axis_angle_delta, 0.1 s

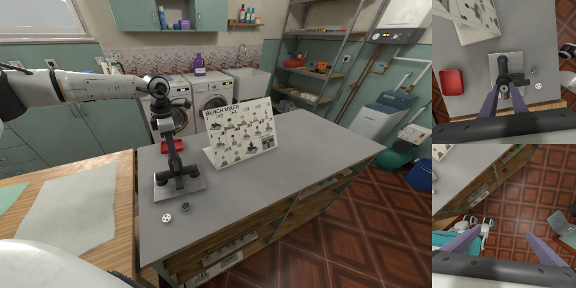R 290 -332 431, 0 0 -100, 0 -100 0, 128. L 489 361 174, 0 0 -100, -72 -69 0, 31. Base. Head 22 38. Camera 150 33 558, 73 30 -61, 38 -93 0

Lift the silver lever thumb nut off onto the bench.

left position: 0.0 0.0 0.0; rotation: 0.00 0.00 -1.00 11.5
base: 0.0 0.0 0.0
head: -0.1 0.0
